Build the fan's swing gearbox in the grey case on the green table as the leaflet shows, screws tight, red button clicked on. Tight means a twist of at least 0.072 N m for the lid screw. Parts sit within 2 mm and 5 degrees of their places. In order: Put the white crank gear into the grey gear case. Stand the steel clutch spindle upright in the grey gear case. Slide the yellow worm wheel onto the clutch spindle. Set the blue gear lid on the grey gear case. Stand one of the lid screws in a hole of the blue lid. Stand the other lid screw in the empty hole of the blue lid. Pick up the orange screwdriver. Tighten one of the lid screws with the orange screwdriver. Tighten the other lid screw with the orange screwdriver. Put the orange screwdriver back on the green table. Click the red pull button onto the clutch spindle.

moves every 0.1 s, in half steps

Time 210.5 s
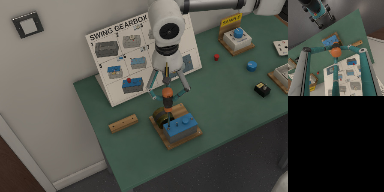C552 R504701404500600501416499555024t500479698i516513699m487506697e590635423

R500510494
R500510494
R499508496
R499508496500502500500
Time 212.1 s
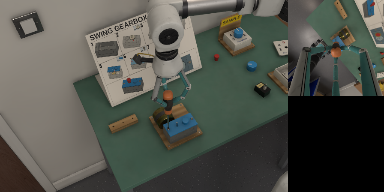C552 R505703402502600500574498568024t500479698i517512699m487506697e589635423

R495498493502654499500
R496498495500654500500
R494498496500654500500
R494498496500654500500
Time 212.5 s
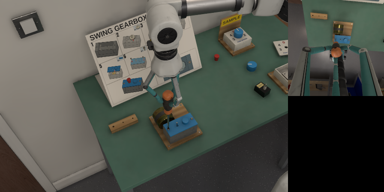C552 R504703401502600499599498489024t500479698i517512699m487506697e589634423

R494500496500654500500
R495500498502654499500e504488500
R496498500502654499500
R496498500500654500500i470475483
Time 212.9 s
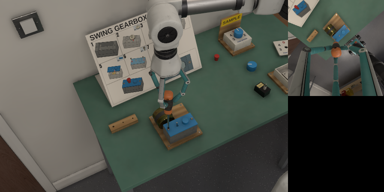C552 R503703401501600498557498418024t500479698i517512699m487506697e589633423

R496498500500654500500
R498498501500654500500
R498498501500654500500
R498498501500654500500
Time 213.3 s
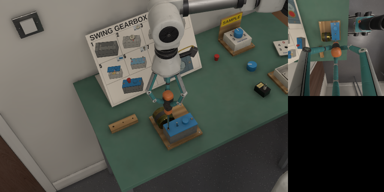C552 R503703402499600498477498403024t500479698i517512698m487506697e590631423

R501498502500654500500
R501498502500644500500
R500492500500600500500
R499488498500542500500
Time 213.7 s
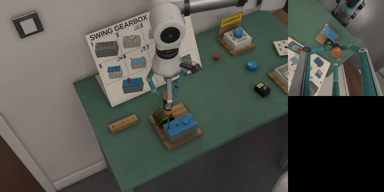C552 R503703403498600500415498447024t500479698i517512698m487506697e591629423

R499488496500468500500
R498492494500406500500
R500496494500366500500
R499496492500350500500
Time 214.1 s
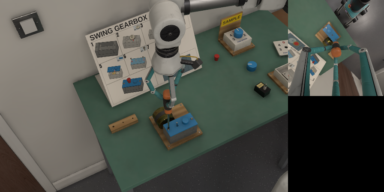C552 R503702402498600499438498422024t500479698i517512698m487506697e591630423

R499496492500344500500
R499498492500342500500
R502498493500340500500
R502498493500340500500i469474483
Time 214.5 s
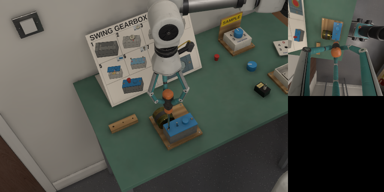C552 R503702402499600498519498402024t500479698i517512698m487506697e590632423

R502496493502340499500
R504498494502340499500
R504498494502338499500
R503498497500338500500
